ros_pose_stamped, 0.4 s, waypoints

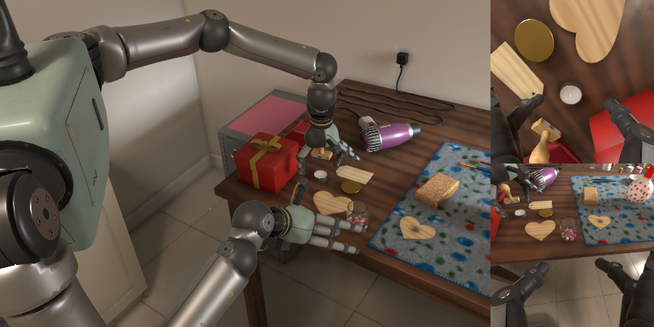R 526 76 135, 64 48 -60, 66 -75 9, 65, tips 0 -42 145, 23 102 129, 0 41 147, -23 102 129. L 604 388 51, -2 5 -100, -99 -17 1, 86, tips 0 56 146, 23 -103 129, 0 -47 147, -23 -103 129. Camera 356 -686 879, 3 81 -59, 99 -11 -11
right_pose: {position: {x: 0.5263, y: 0.0756, z: 0.1351}, orientation: {x: -0.831, y: -0.334, z: -0.429, w: 0.117}}
right_gripper: {position: 0.0648}
right_thumb: {thumb_x: 0.0000, thumb_y: -0.0420, thumb_z: 0.1453}
right_index: {index_x: 0.0230, index_y: 0.1025, index_z: 0.1294}
right_middle: {middle_x: 0.0000, middle_y: 0.0405, middle_z: 0.1468}
right_ring: {ring_x: -0.0230, ring_y: 0.1025, ring_z: 0.1294}
left_pose: {position: {x: 0.6036, y: 0.3879, z: 0.0507}, orientation: {x: -0.764, y: 0.645, z: 0.023, w: 0.013}}
left_gripper: {position: 0.0858}
left_thumb: {thumb_x: 0.0000, thumb_y: 0.0561, thumb_z: 0.1456}
left_index: {index_x: 0.0230, index_y: -0.1026, index_z: 0.1292}
left_middle: {middle_x: 0.0000, middle_y: -0.0474, middle_z: 0.1468}
left_ring: {ring_x: -0.0230, ring_y: -0.1027, ring_z: 0.1290}

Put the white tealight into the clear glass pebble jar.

right_pose: {position: {x: 0.5156, y: 0.0710, z: 0.1431}, orientation: {x: -0.844, y: -0.332, z: -0.410, w: 0.096}}
right_gripper: {position: 0.0654}
right_thumb: {thumb_x: 0.0000, thumb_y: -0.0424, thumb_z: 0.1444}
right_index: {index_x: 0.0230, index_y: 0.1018, index_z: 0.1303}
right_middle: {middle_x: 0.0000, middle_y: 0.0404, middle_z: 0.1469}
right_ring: {ring_x: -0.0230, ring_y: 0.1018, ring_z: 0.1303}
left_pose: {position: {x: 0.6035, y: 0.3882, z: 0.0487}, orientation: {x: -0.763, y: 0.646, z: 0.024, w: 0.014}}
left_gripper: {position: 0.0626}
left_thumb: {thumb_x: 0.0000, thumb_y: 0.0430, thumb_z: 0.1450}
left_index: {index_x: 0.0230, index_y: -0.1028, index_z: 0.1291}
left_middle: {middle_x: 0.0000, middle_y: -0.0353, middle_z: 0.1468}
left_ring: {ring_x: -0.0230, ring_y: -0.1027, ring_z: 0.1291}
